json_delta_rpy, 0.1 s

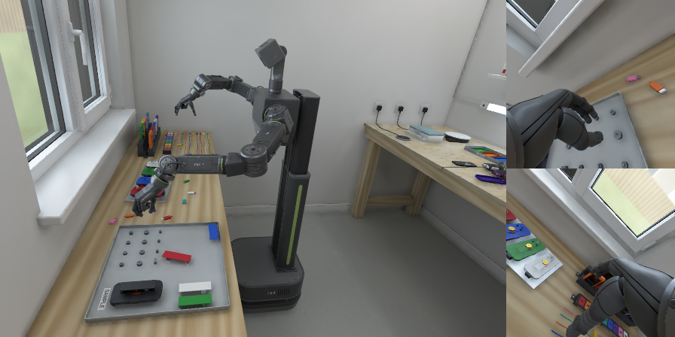R 481 -266 1082, 0 -1 -100, 100 0 0, 81, tips 13 -11 103, 20 90 104, 5 89 105, -8 34 55, -18 33 50. L 601 443 903, 0 0 -100, -92 -38 0, 22, tips 12 -22 104, 20 -56 106, 5 -56 105, -8 -34 55, -18 -32 49. Base. Camera 416 1402 1525, -18 -89 -42, -98 17 8

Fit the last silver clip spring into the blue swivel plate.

{"right": {"position": {"x": 0.0, "y": 0.3, "z": 0.1}, "grip": 0.99}, "left": {"position": {"x": -6.5, "y": 24.6, "z": -1.0}, "rotation": {"roll": -0.1, "pitch": -0.1, "yaw": 2.2}}}
